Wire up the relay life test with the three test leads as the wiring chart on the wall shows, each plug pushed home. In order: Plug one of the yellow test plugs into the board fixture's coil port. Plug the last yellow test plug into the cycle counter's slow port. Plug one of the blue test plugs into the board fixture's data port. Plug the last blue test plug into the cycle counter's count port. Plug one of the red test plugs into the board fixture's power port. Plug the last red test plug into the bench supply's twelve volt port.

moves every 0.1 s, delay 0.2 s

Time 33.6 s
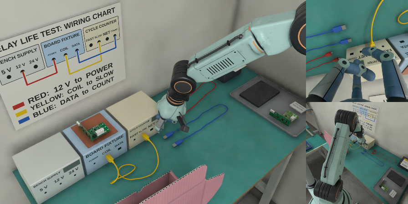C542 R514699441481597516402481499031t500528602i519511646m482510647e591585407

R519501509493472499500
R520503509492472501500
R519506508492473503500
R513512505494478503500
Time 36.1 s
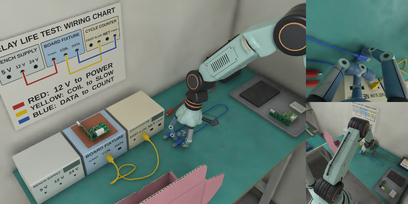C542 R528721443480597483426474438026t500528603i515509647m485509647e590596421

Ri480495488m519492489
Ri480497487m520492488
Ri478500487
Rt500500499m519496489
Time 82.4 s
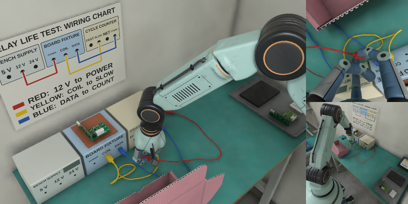C542 R492704407492599513411487544020t500528601i513502642m488503643e562586381

R450508484503527510500
R449511488503522510500
R453513492503515509500
R464515497502509507500
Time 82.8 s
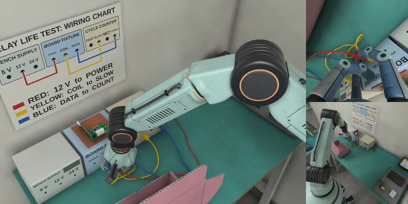C542 R470707400487597521436475573020t500529601i513502642m488503643e550598376

R477515502
R489509504500501502500
R497503502500500502500
hold
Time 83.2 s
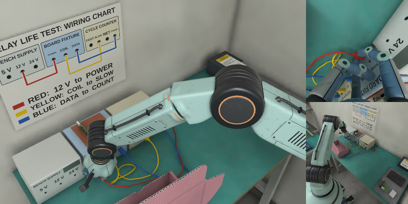C542 R459713400483596524444471577020t500528601i513502642m488503643e544609374

hold
hold
R501496506502498501500
R502493511504497502500
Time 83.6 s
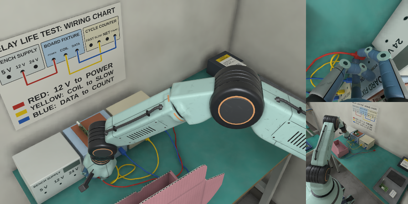C542 R459713400482595524444470577020t500529601i513502642m488503643e544608374

R502497511
R500502509
R499504507
R499503505
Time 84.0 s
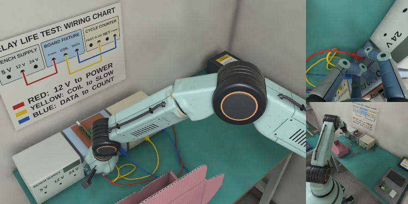C542 R459712404480594527443466575020t500529601i513502642m488503643e545607376

R500502503
R500502502
R499501502
R498501503
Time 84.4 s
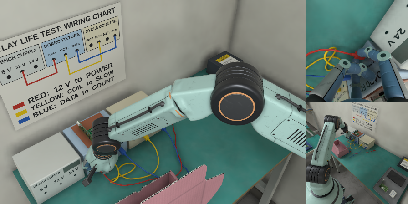C542 R459713405480594527443466575020t500528602i513502642m488503643e545608376

R498500503
R497499502
hold
hold
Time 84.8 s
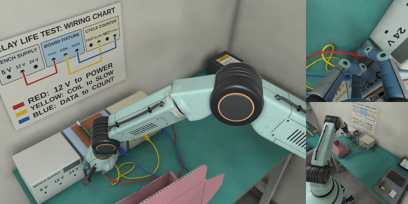C542 R459713406480594527443466575020t500529601i513501642m488503643e545608377

hold
R499501501504500503500
R499501501507500506500
R498500501
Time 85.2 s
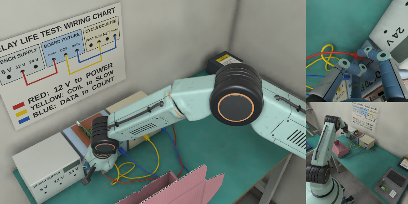C542 R458713406478593529443464574020t500528601i513501642m488502643e545608376

R497500502
R497500504
R496500505
R495500506
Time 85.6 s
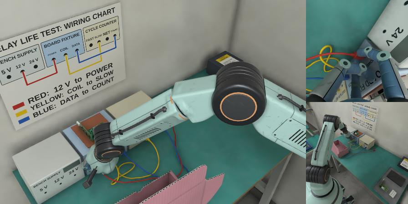C542 R458713406475591533445459572020t500529601i513500642m488501643e545607376

R494500507
R494500508
R493501508
R495501506
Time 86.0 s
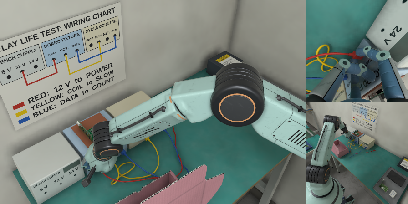C542 R457713408475591533444459572020t500529601i513498641m488499642e545608376

R496500505t500500501
R500501500t500499498
R504501495t500498497
R504501495t500499496
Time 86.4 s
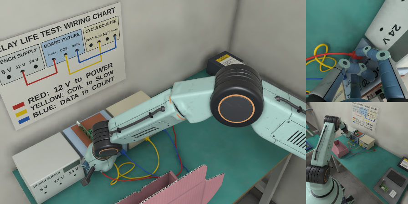C542 R457713408475591533445459572019t500528601i513498641m488499642e545608376

Rt500500499i477500488m522499488
Rt500501501i477497486
hold
Rt500501503i496501496m503501497
Rt500501503i508505499m492505499
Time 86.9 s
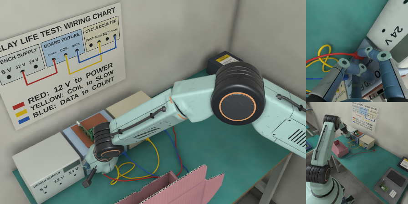C542 R458713407475591533445459572019t500527599i513502642m488503643e545607376

Ri508505498m491505498
R500499500i509505498m491505498
Ri506505502m493505502
Rt500500499i500503504m499503504
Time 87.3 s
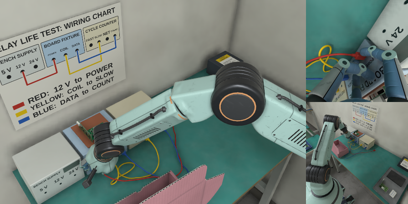C542 R458713407475591533445459572031t500528602i520507640m480508641e545607376

Ri495500503m504500503
Rt500500499i495500503m504500503
Ri497500503
Rm501500502
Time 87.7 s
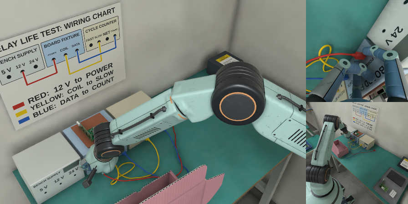C542 R458713407475591533445459572032t500528601i519510644m480510645e545607376

Rt500500501
hold
Rt500500501
R501498501t500500501
R509491504
R519482509500502499500
